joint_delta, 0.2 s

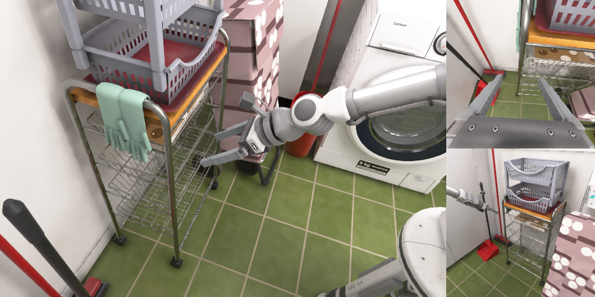R joints -24 31 -22 101 66 5 125, 687 62 770, 74 0 -67, 0 -100 0, 80. Torso joints 16. Camera 546 506 1258, 18 -67 -72, -94 -33 8

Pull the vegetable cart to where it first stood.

done
